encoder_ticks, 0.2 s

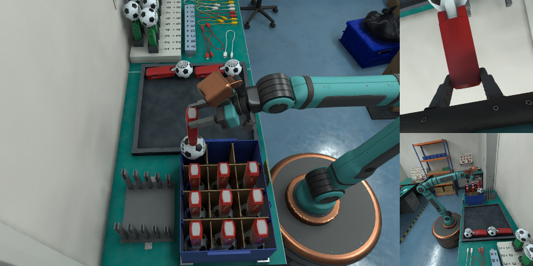R joints -8 -21 106 -9 27 9, 635 68 378, 93 7 -37, -7 100 0, 48. Base. Camera 596 547 1014, 2 -55 -83, -100 -4 0
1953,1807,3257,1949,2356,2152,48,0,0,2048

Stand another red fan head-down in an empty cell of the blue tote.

1953,1801,3299,1937,2320,2166,38,0,0,2048
